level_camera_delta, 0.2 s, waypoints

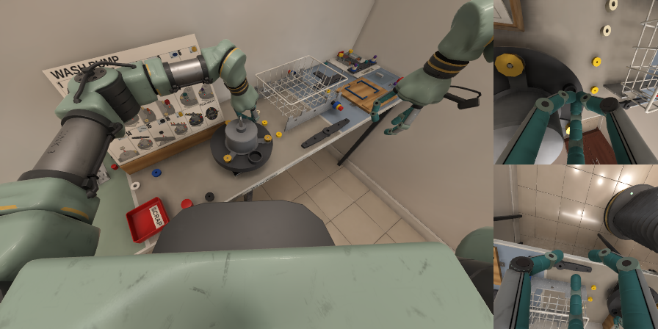R 412 344 360, 0 100 1, -96 0 -27, 45, tips 0 -30 147, 26 15 146, -26 15 146. L 21 438 484, 29 94 18, 36 -28 89, 0, tips 0 8 147, 6 -3 147, -6 -3 147. Base. Camera 555, 0 85 53, 100 0 0

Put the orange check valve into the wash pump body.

R500500500500500500501t500500500i500500500m500500500 L499495500t500496498i495503497m505504497 B500500500
